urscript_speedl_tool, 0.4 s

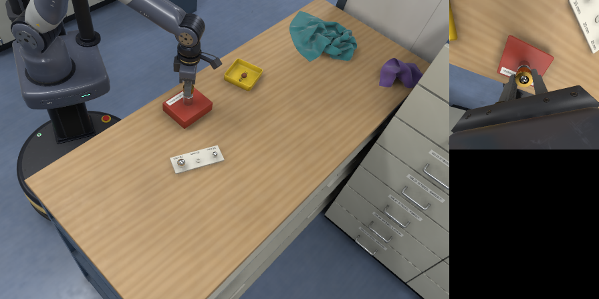R -20 923 884, 1 100 0, -5 0 -100, 33. Camera 1883, 8 81 57, 99 -10 0

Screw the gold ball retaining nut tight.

speedl(in_tool([0.000, 0.000, 0.000, 0.00, 0.00, -0.01]), a=5)
rq_move(156)
